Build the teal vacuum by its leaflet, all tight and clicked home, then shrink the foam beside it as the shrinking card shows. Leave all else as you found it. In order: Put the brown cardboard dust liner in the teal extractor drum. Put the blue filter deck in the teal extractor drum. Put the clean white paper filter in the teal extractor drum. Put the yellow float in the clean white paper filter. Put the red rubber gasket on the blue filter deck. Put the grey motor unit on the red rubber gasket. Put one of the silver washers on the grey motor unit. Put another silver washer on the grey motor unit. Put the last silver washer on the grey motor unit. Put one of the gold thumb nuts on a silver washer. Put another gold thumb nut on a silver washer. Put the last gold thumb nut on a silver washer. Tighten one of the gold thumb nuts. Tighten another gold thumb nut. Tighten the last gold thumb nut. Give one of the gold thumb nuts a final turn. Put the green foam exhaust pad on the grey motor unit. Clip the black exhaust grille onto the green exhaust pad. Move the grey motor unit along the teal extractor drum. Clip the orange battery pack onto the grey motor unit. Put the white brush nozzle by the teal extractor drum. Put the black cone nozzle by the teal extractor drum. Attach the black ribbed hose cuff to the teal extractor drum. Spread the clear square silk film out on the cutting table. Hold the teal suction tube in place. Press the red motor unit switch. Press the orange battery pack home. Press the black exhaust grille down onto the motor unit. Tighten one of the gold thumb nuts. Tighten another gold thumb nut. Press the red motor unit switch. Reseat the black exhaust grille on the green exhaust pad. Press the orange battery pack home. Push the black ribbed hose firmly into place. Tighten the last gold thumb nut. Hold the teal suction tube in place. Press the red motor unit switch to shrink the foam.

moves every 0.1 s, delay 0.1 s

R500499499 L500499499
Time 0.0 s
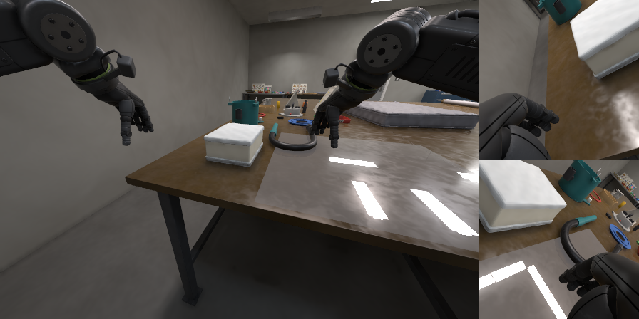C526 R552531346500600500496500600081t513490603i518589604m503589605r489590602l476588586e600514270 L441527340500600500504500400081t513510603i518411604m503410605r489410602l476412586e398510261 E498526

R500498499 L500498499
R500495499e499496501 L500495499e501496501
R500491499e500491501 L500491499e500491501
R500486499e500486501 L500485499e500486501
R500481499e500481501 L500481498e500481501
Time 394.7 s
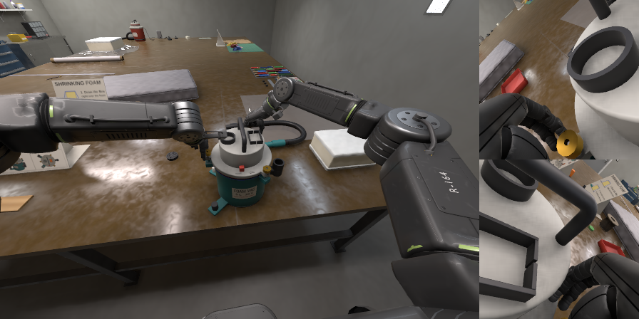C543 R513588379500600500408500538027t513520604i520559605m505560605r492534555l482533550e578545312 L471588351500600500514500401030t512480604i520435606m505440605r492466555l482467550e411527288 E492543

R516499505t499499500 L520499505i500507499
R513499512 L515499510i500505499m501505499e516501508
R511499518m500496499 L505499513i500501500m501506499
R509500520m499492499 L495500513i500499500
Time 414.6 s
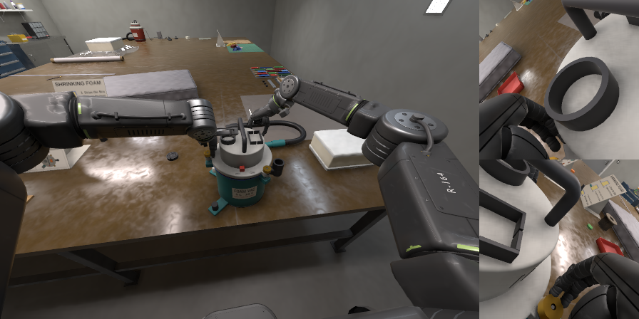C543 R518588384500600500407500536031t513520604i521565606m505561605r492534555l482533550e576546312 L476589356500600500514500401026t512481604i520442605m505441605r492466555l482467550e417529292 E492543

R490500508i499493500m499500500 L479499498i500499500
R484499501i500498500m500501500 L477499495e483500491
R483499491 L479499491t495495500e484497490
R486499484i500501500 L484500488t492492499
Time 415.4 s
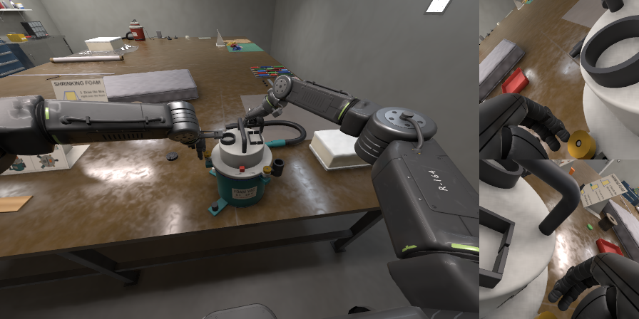C543 R512589382501600501407500537033t507513604i520559606m505559605r492534555l482533550e574545312 L468589352500600500514500401026t511479604i520440606m505440605r492466555l482467550e408528286 E492543

R509499488 L521500499
R515500497t500501500 L524500502i500506499
R516499505 L521499506i500508499
R514499512 L515499510m501504499
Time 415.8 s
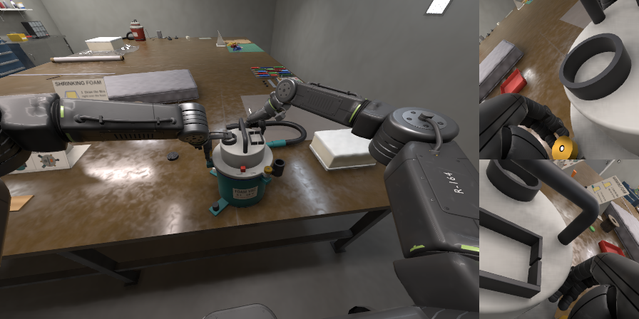C543 R515589378501600501407500537026t514521605i520559606m505560605r492534555l482533550e580545310 L474589351500600500515500401031t512481604i520438606m505437606r492466555l482467550e414528289 E492543

R511499517t499499500 L504499513i500501500m501505499
R508500519m500494499 L494500513i500499500m500502500
R503500519m500493499 L487500508i500498500
R497500516i499494499 L482500502m500499500
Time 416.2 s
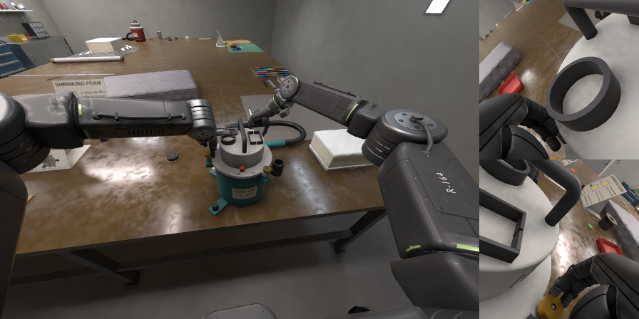C543 R518589384500600500407500536031t513520605i521564606m505561606r492534555l482533550e577546313 L476589356500600500514500401027t513481604i520442605m506441605r492466555l482467550e417529292 E492543

R490499509i499494499m499500500 L479499498m500499500e485499492
R484499500i500499500m500501500 L477499495
R483499491 L479499491t495495500
R486499484 L483500488t493492499
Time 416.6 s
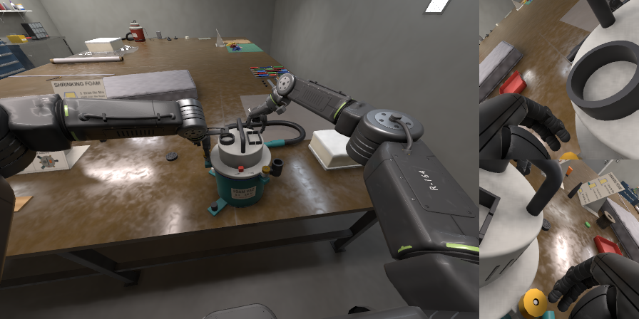C543 R515589388500600500407500537027t513519605i520558605m505559605r492534555l482533550e569547314 L469589356500600500514500401034t516487605i520441605m505440605r492466555l482467550e410529289 E492543

R490499480e514494495 L492500490t496494499
R492499477 L498499493t500499500
R497499477t507505500
R501499480t508507500
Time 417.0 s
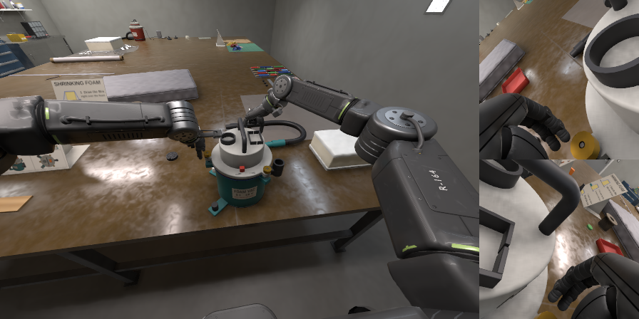C543 R512589381501600501407500537033t508513605i520559606m506559605r492534555l482533550e575544312 L466589353500600500514500401027t511480604i520441605m505440605r492466555l482467550e408528286 E492543

R503499487t505506500 Lt501501500
Rt501501500
Rt499500500
Rt498499500
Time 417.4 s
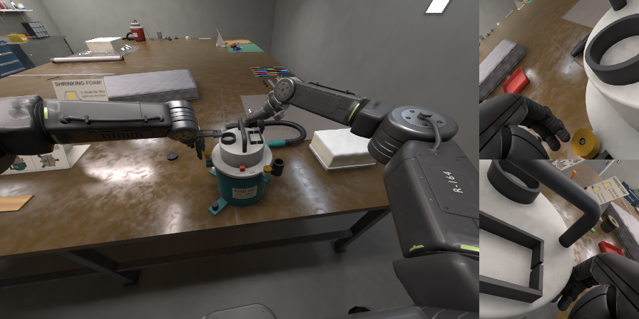C543 R513588378500600501407500537026t514520605i520559606m506559605r492534555l482533550e579544311 L467588353500600500514500401028t512481604i520441605m505440605r492466555l482467550e408528287 E492543

hold
hold
hold
R503499505t500498500i500502500m500502500 L506499500t500501500i500498500m500499500
R506499511500502500500 L513499501500499500500
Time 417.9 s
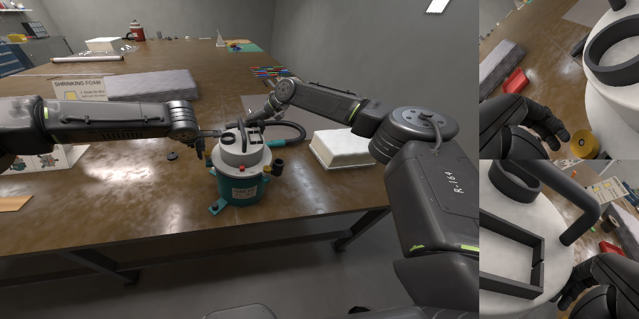C543 R513588378500600500407500537027t513520605i520559606m506559605r492534555l482533550e579544311 L467588353500600500514500401028t512481604i520441605m505440605r492466555l482467550e408528287 E492543

R507499514500510500500 L516499501500491500500m500499500e522494510
R506499511500518501500 L514499501500483500500e529486510
R504499506501517501500 L509499499500484500500e525486507
R502499501 Le515492504
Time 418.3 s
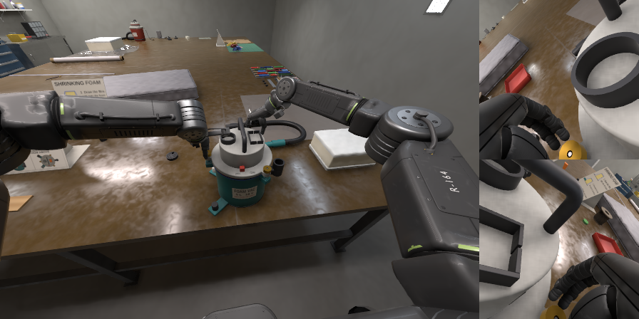C543 R515589382500600500411500546031t513518605i520561606m506561605r492534555l482533550e578544311 L471589353500600500523500403030t512482604i520439605m505439605r492466555l482467550e414526289 E492543

hold
hold
hold
R499499499
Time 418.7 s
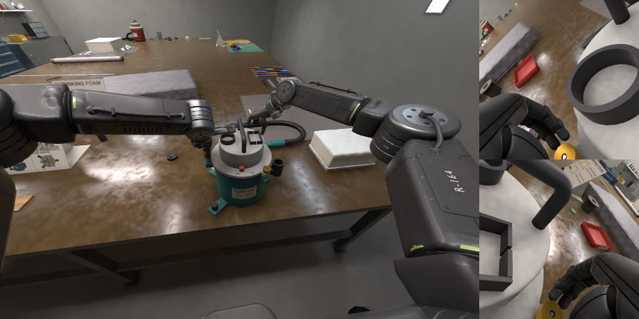C543 R516589383499600500415499553031t513518605i520561606m506561605r492534555l482533550e579543311 L472589354500600500531500405030t512482604i520439605m505439605r492466555l482467550e417524290 E492543

Rt500506500i500494500m500494500 Lt500495500i500505500m500505500
Rm500490500 Li500510500
Rt500506500i500494500m500495500 Lt500495500m500505500
Rt500505500i500494500m500495500 Lt500498500i500505500m500505500
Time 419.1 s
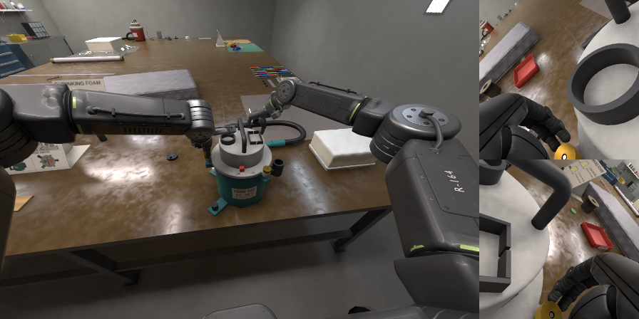C543 R516589383499600501415499553022t513522605i520557606m506556605r492534555l482533550e579543311 L472589353500600500531500405023t512479604i520443605m505443605r492466555l482467550e417524290 E492543

Rt501508498i499495499m500496498 Lt500501500i499500500m500505500
Rt502523492i498488496m499489495r500500498l500500498 Lt501485496i498508498m499506498r500500499l500500499
Rt504534483i497482492m499484491 Lt503471489i497515495m499512494r500500497l500500498
Rt504532485i498483493m499485493r500500497 Lt503471489
Ri498482493m499484493l501500498 Li498515494m500513494l501500498
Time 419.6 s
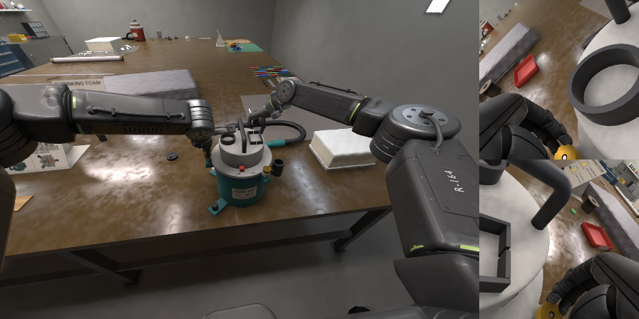C543 R516589383499600500415499553017t512525604i520555606m505553605r492534554l482533549e579543311 L472589353500600500531500405018t513477604i520447606m505446605r492466554l482467549e417524290 E492543

Rt505530486r500500498 Lt502474490i498514495m500512495r500500498l501500498
R499499498500507500500t505529487i496483494m499485493r500500498l501500498 L499499499500506500500t502475491r500500498
R499499498500518499500t504526489i496485495m499487494r500500498l500500498 L499499499500518500500t501477492i498512496m499511496r499500498l500500498
R499499498499528500500t504524490i497486495m499488495r500500498 L499499498500529500500t501478492m499510496r499500498l500500498
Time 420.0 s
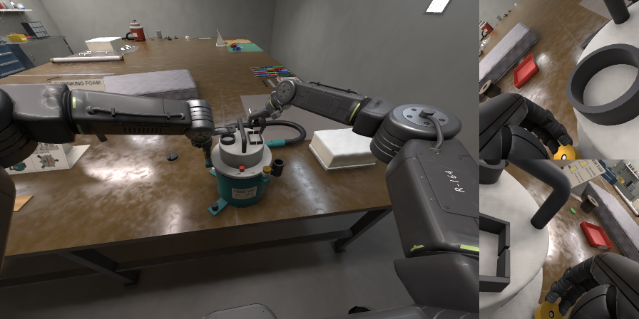C543 R515589383499600500418499557016t512525604i521554605m505553605r492534551l483533546e579542310 L472589354500600500527500404017t513477605i520448605m505446605r492466551l483467546e416525289 E492543

R499499498500534500500t504522492i498487496m500489496r500500498l500500498e498475496 L499499498501535499500r500500498e477508491
R499499498500536500500t504520493m500490496r500501498 L499499499501536499500t500480493i499511496m500509496r500499498l500499498
R499499498500537500500i497488496m500491496l500501499 L499499499501537499500t499478492i498512496r500499498
R499499498500537500500t504519493i498489496l500501499 L499499499500537500500t499476491i498513495m500510495
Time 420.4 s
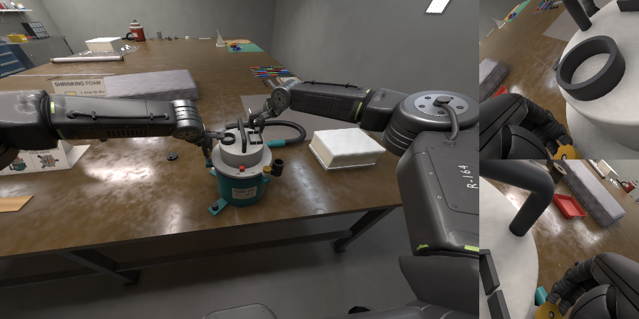C543 R516589383500600500441500581017t512524604i521554606m505553605r492534549l482533544e580535309 L472589354500600500493500400017t514476604i520447606m504447605r492466549l482467544e410527287 E492543

R499499499500537500500t504519494i498489497m500492497r499501499 L499499499500537500500t499479492i498511496m500509496r500499499l500499499
R499499499501530500500t504520493m500491496l500501499 L499499499501530499500t499477492i498513496m500510496
R499498499501518500500t504523492i498488496m499490496 L499499499501519499500t499476491r500499499
Rr500501499e491495501 Lt497476491i498514495
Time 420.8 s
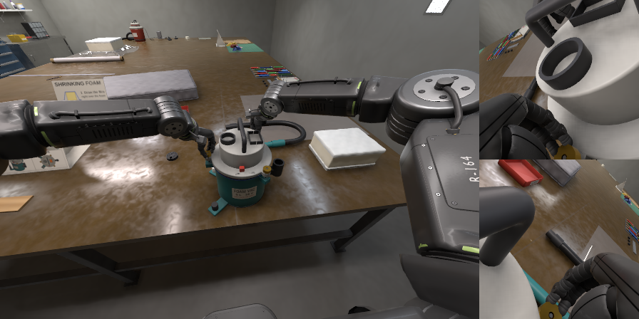C543 R516589383500600500479500598017t512524604i520554606m506552605r492535548l482534543e575529309 L472589354500600500453499412017t515476604i520447606m504447605r492465548l482465543e404531285 E492543

R499499499500503500500t505523492
Rm500491496l500501500 Lt496477491i498513495
hold
Lt496478492m501509496
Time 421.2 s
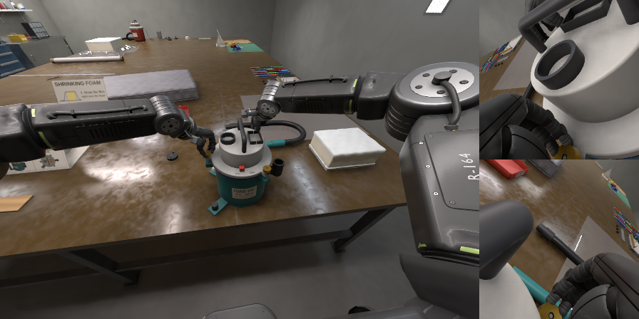C543 R516589383499600501487499599017t512524605i520554605m505552605r492536547l482535543e573527309 L472588354500600500447500415017t515476604i520447606m504447605r492464547l482465543e403533285 E492543

Rt503517495i498492498m500494498 Lt497483495i499509497m500507497
Rt501506499i499497499m500498499 Lt499494499i500503499m500502499
Rt500499500i500501500m500501500 Lt501500500i500499500m499500500
Rt500499500m500501500 Lt501501500i500498500m500499500
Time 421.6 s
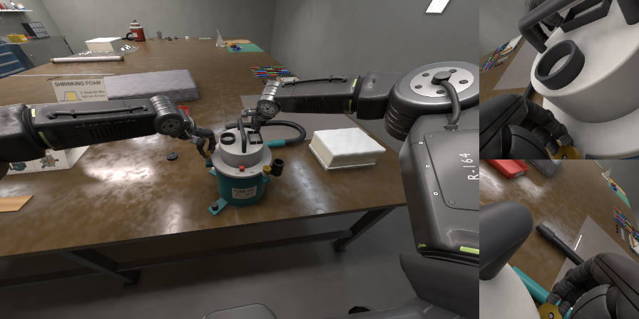C543 R516588383499600501487499599018t512522605i520554606m505552605r492536547l482535543e573527309 L472588354500600500447500415019t514478605i521447606m504446605r492464547l482465543e403533285 E492543

Rt500499500i500502500m500502500 Lt500501500i499498500m500498500
Rt500499500i500503500m500502500 Lt500502500i500498500m500497500
Rt501496500i500506500m500507500r500499501l500499501 Lt499505500i500494500m500495500r500501501l500500501
Rt501495499r500498503l500498502 Lt498505499i500494500m500495500r500502503l501502502
Rt501497500r500499505l501498505 Lt498502500m501496500r500501505l500502504
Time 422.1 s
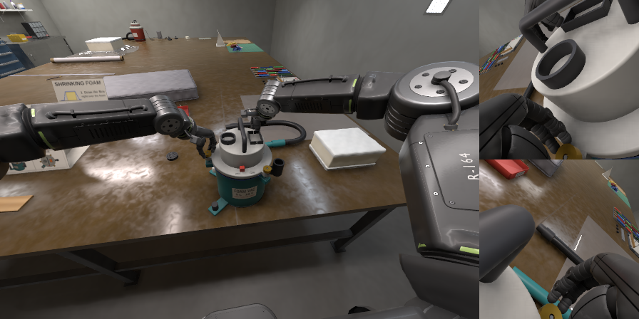C543 R515588383500600500487500599029t512518605i520560606m505559605r492535548l481534544e573527309 L472588354500600500447500415029t514483605i520441606m504441605r492465548l482466544e403533285 E492543

Rl500499503 Lr500501503l500501503
Rt500501500r500500502l500500502 Lr500500502l500500502
Rr500500502l500500501 Lt500499500r500500502l500500501
R501499499500497500500 L500500499500497500500l500500501
R500499498500484500500l500500501 L500500499500484500500l500500501e508489502
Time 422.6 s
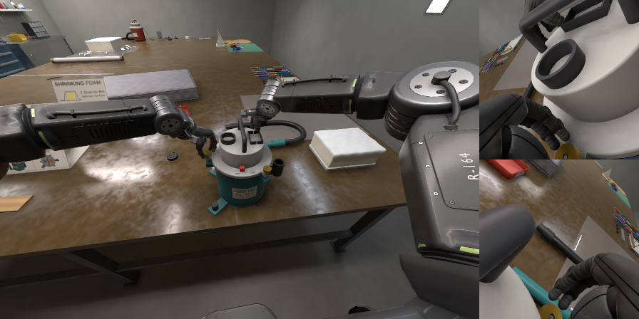C543 R515588383500600500487500599031t512517605i520561606m505561605r492534552l482533547e573527309 L472588354500600500447500415031t513483605i520439606m505439606r492466552l482467547e403533285 E492543

R500499498500468500500r500500502l500500501 L500500499500468500500r500500502l500500501
R501499499500457500500l500500501 L501499498500457500500l500500501
R502499499500453500500l501500501 L502499499500453500500r500500502l501500501
R502499500501451500500r500500501l501500501 L501498499500451500500l501500502e532486512
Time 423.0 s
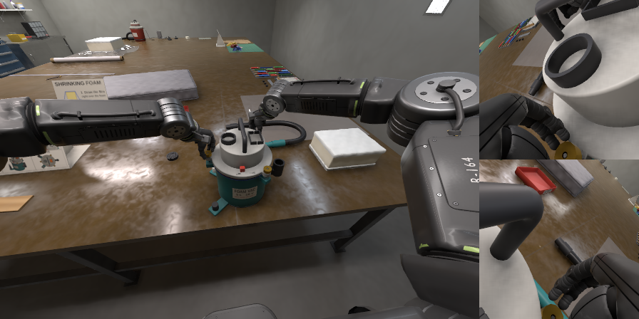C543 R515589383500600499458501591031t512518604i520561606m505561605r492534554l481533548e578531309 L472589354500600499474500404031t513482605i520439606m505439606r492466554l482467548e407528286 E492543

R501500500501453501500 L500499500501454501500
R500500499501467501500l500500501 L499498499501467501500
hold
R499499498500494501500 L499499498
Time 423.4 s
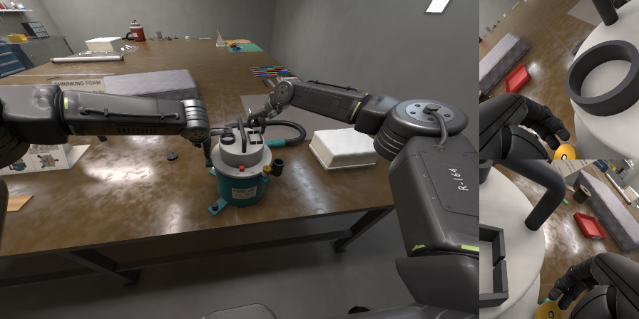C543 R516588383500600500418500558031t512518604i520561606m505561605r492534555l482533550e579541310 L472588354501600500525500403031t513482605i520439606m505439606r492466555l482467550e416524289 E492543

hold
hold
hold
Rt500506500i500494500m500495500 Lt500494500i500506500m500506500
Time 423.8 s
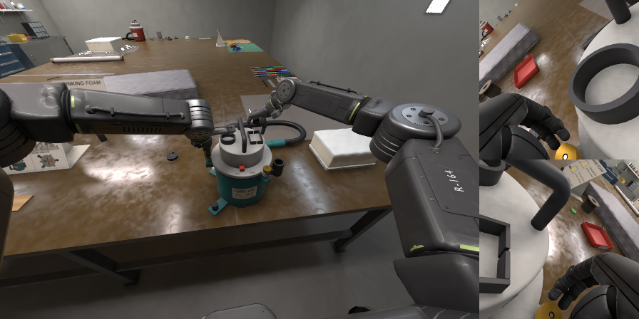C543 R516588383499600500415500553031t512518604i520561606m505561605r492534555l482533550e579543311 L472588354500600500530500405031t513482605i520439606m505439606r492466555l482467550e417524290 E492543

Rt500510500
Rt500505500i500494500m500495500 Lt500494500i500507500m500506500
Rt500504500i500494500m500494500 Lt500500499i500506500m500506500
R499499498t501507498i499495499m500497499 Lt500491497i499505498m500504498
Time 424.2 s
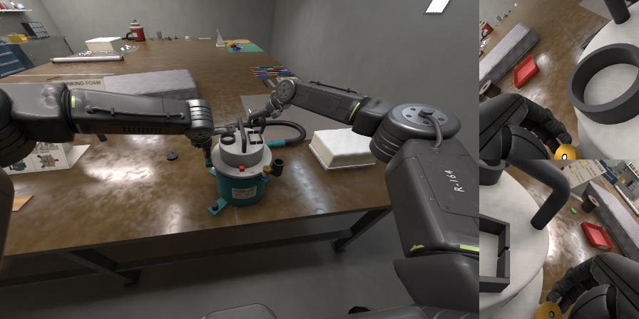C543 R516588383499600500415499553021t512523605i520556606m505556606r492534555l482533550e579543311 L472588354500600500530500405021t513478605i520445606m505444606r492466555l482467550e417524290 E492543

Rt503522492i498488496m500491496r500500498l500500498 Lt502478492i498510496m500510495r500500498l500500498
Rt505534483i497482492m499486492 Lt503467486i497514494m499514493
Rt504531486i498484494m499488494r500500497l501500498 Lt504465484i498515494m499515493r500500497
Rt503523491i498487495m500491496l501501498 Lt504465483i498517493m499516492l501500498
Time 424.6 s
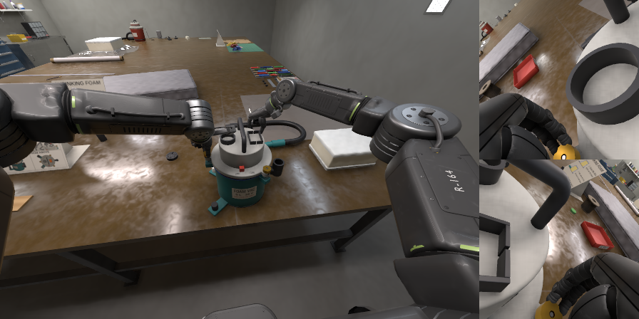C543 R515589383499600500415500553016t512526604i520555606m505553605r492534554l482533548e579543311 L472589353500600500530500405017t513476604i519447605m505446605r492466554l482467548e417524290 E492543

Rr500500498 Lt504465482m500517491r500500498
R499498498500506499500t503521492m500492497r500500498l500500498 L499499499500506500500t504465482i497517493r500500498l500500498
R499498498500518499500t504523491m500491496r500500498l500500498e501486497 L499499499500517500500t503466483i496516494m501516492r500500498l500500498
R499498498500528500500t504521492i498487496m500492496r500500498 L498499499500528500500t503468485i497515494m501515493r500500498
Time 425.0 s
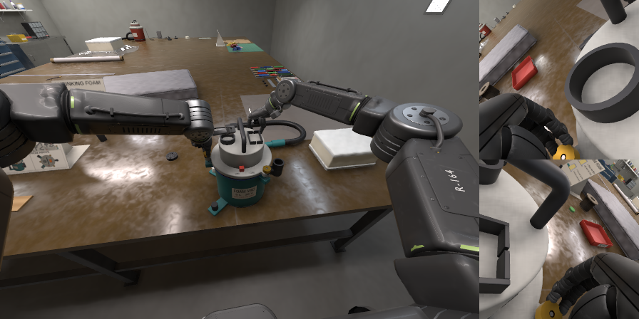C543 R515589383500600500418500557016t511526604i520555605m505553605r492534551l482534546e579542311 L472589353500600500527500404016t514475604i521448605m504446605r492466551l482467546e417524290 E492543

R499498499500534500500t504519493i498488497m500493497r500500498l500500498 L498499499500534500500t501470487i497514495m500514494r500500498l500500498e476508491
R499498499500536500500t505522492i498487496m499491496r500500498 L499499499501537499500t499472488i498514495m500513494r500500498
R499498499501537500500t505525490i497486495m499490496r500501498l500501498 L500499499501537499500t497473489m500512495l500499499
R499499499501537500500t506527489i497485495 L500499499501537499500t496475490i498514495m501511495r499499498l500499499
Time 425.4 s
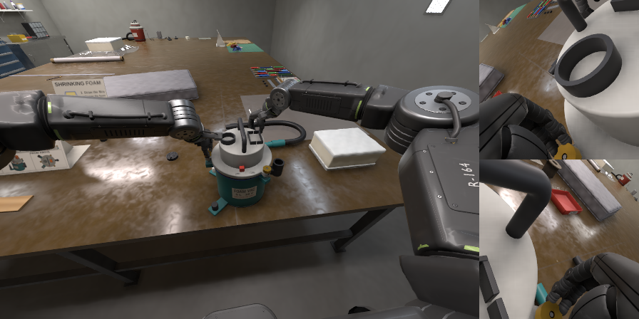C543 R516589383500600499450500587016t511525604i520555605m505553604r492534548l482534544e578533309 L472589354500600500483500402016t517475604i520446605m505447605r492466549l482467544e408528287 E492543

R499498499501537500500e479478500 L500499499500537500500t495476490i498513495m500510495
R499498499501530500500i498486495r499501499 L500499499500531500500t494476491l500499499
R499498499501519500500t506526489 Lt493477491i499513496r500499499
Lt493475490i499514495m500511495
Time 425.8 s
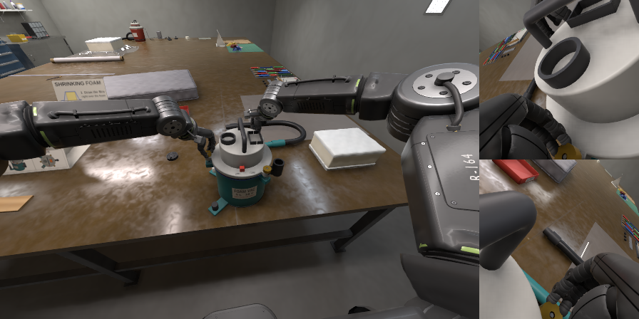C543 R516589383500600500482500598016t511525604i520554605m504553604r492535547l482535543e574527308 L472589354500600500451500413017t518476604i519446605m504447605r491465547l482465543e404531285 E492543

Lt493473489r500499500
hold
Rt506525490i498487495m500492496
Rt505519494i498490497m500494498 Lt497480493i498510497m500509497
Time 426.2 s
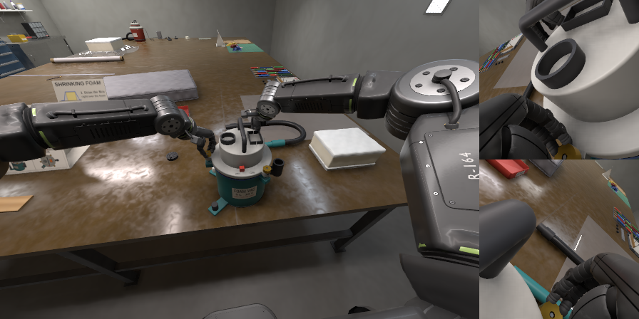C543 R516589383500600500486499599016t511525604i520554605m504553604r491536547l482535543e573526309 L472589354500600500448500415016t517476604i520447605m504447605r491464547l482465543e403532285 E492543

Rt502507498i499497499m500498499 Lt498493498i499504499m500503499
Rt500499500i500501500m500501500 L500499499500501500500t500501500i500499500m500499500
Rt500499500i500501500m500501500 Lt500501500
Rt500499500i500502500m500502500 Lt500501500i500498500m500498500
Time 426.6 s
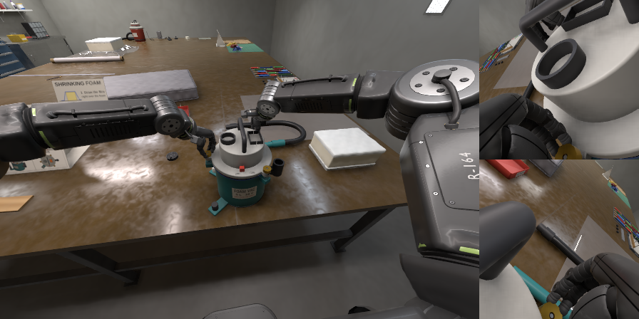C543 R516589383500600501486499599020t511523604i520555605m504554605r491536547l482535543e573526308 L472589354500600500447500415019t518478605i520445605m504446605r491464547l482465543e403532285 E492543

R500499499t500499500i500503500m500503500 Lt499501500i500498500m500497500
Rt501495499i500506500m500506500r500500501l500500501 Lt498505500i500494500m500494500r500501501l500500501
Rt502495500i500504500r500498503 Lt496505500i500495500r500501504l501502502
Rr500499505l500498504 Lt496504500m501496500r500501503l500502504
Rt501499501m501502501r500499503l500499503 Lt497501500r500501506l500501503
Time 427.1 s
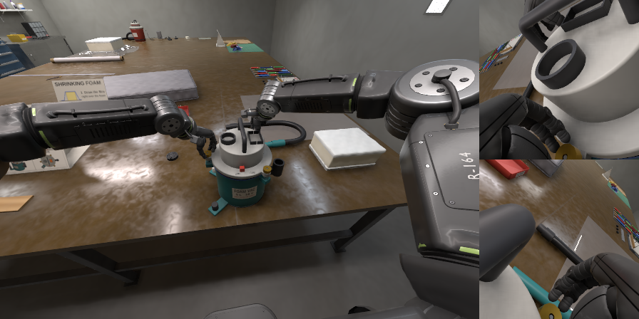C543 R516589383500600501486499599029t511518604i520561605m504559605r491535548l482535544e573526308 L472589354500600500447500415029t516482605i520440605m504441605r492465548l482466544e403532285 E492543

Rt501500500r500500502l501499505 Ll500500502
Rr500500502 Ll500500501
R500499499500497500500l501499502 L500499499501498500500r500500502l500500501
R500499499500484500500r500500502l500500501 L500499499500484500500l500500501e507489501
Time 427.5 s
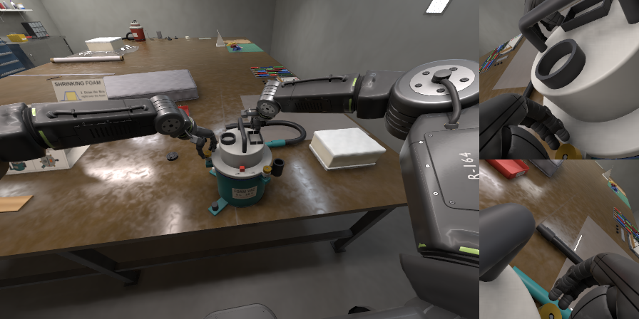C543 R516589383500600501486499599031t513517605i520561605m505561606r491534552l482533548e573526308 L472589354500600500447500415031t513483605i520439605m505439605r492466554l482467547e403532285 E492543

R500499498500469500500r500500502l500500501 L500500498500469500500l501500501
R501500498500458500500l500500501 L501499498500457500500l501500501
R502500499500453500500 L502499499501453500500l500500501
R502500500500451500500r500500501 L501499500501451500500l500500502e533485512
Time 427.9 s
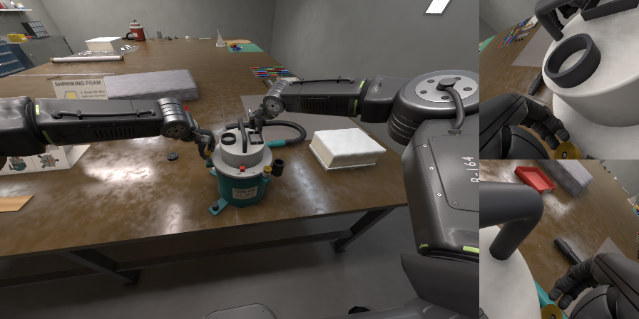C543 R515589383500600500459500591031t513517604i520561605m505561606r491534555l482533550e578530309 L472589353500600499473499404031t513483605i520439605m505439605r492466555l482467548e407528286 E492543

R501499500500453501500 L500499500501453501500
R500499499500466502500 L499498499501467501500
hold
L499498498500494500500
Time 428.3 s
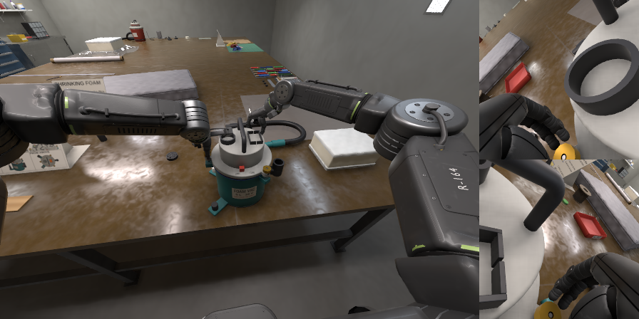C543 R515588383500600500418500558031t513517604i520561605m505561606r491534555l482533550e578541310 L472589354500600500526500403031t513483605i520439605m505439605r492466555l482467550e416523289 E492543

L499499498500498500500
hold
R499500498
hold
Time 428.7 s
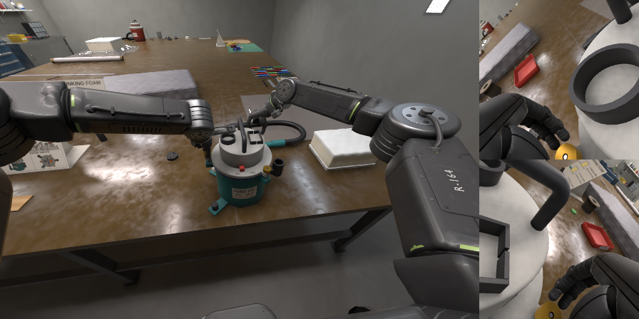C543 R516588383499600500415500553031t513517604i520561605m505561606r491534555l482533550e579542311 L472588354500600500531500405031t513483605i520439605m505439605r492466555l482467550e418523290 E492543

Rt500505500i500495500m500494500 Lt499494500i500505500m500505500
Rt500511500 Lt499489500m500510500
Ri500494500m500494500 Lt499495500i500505500m500505500
Rt500504500i500494500m500494500 Lt500500499i500506500m500505500
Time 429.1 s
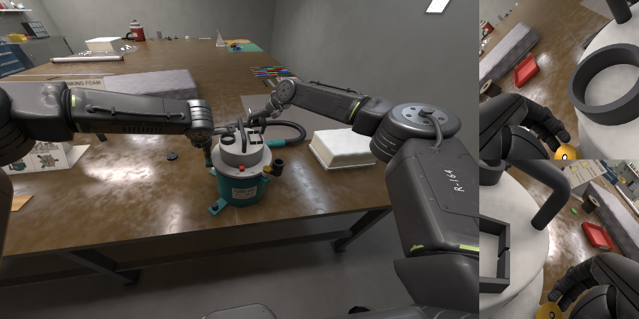C543 R515589383499600500415500553023t513521604i520557606m505557606r491534555l482533550e578542311 L472589354500600500531500405024t513479605i520442605m505443605r492466555l482467550e418523290 E492543

Rt501506498i499496499m500496498 Lt500501499i500505500m500500499
Rt502520492i498489496m499489495r500500498l500500498 Lt502482495i499506498m500508497r500500499l500500499
Rt504533484i497484493m499485492l501500498 Lt503468488i498511495m499513494r500500497l500500498
Rt504534484i498483494r500500497 L500499498t504467487i498511495m499513494l501500498
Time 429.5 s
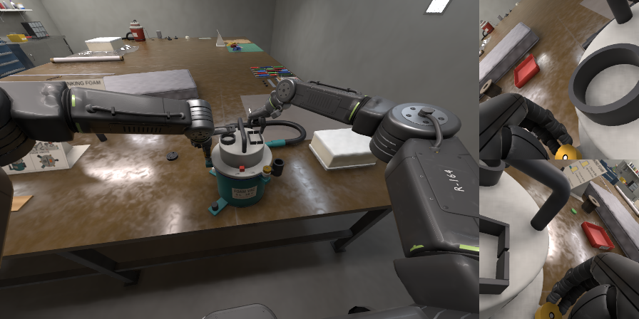C543 R515589383499600500415500553018t513524604i520555605m505553605r491534555l482533550e579542311 L472589354500600500531500405020t513479604i520447606m505446605r492466555l482467550e418523290 E492543

Rt505535482i498481493m500484492l501501498 Lt505468486i498513495m499514494l501500498
Rr500500498 Lt506466484i498515494m500516493r500500498l501499498
R499499499501506500500t505533483i497482493r500500498l500500498 L499499499500507500500t506464482i498517494m500517492r500500498
R499499498500518499500t505531485i497484494m498485493r500500498l500500498e502486496 L499499499500518500500r500500498l500500498
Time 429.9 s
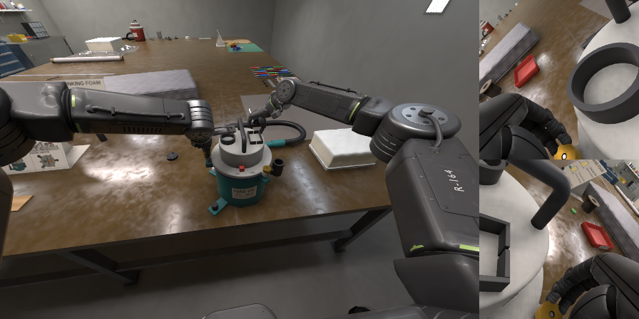C543 R516589383499600500415500553016t512525604i521555605m506554605r491534552l482534547e578542311 L472589353500600500531500405017t511476604i520446605m504447605r492466552l483467547e418523290 E492543

R499499498500529499500t505528487i497486495m498487494r500500498 L500499499500528500500t506466483i497515494m500516492r500500498l500500498
R499499498500534500500t506526489i497488495m498488494r500500498l500500498 L500499500500534500500t504469486i497515494m500514493r500500498
R500498499500536500500t507524490i497489496m500489495r500501498 L501499500500537500500t502471488i497514495m500513494r500500498l500500498e478510492
R500498499500536501500t508523491m500490496r500501498l500501498 L502499500500538499500t499473489m499511495r500499498l500499498
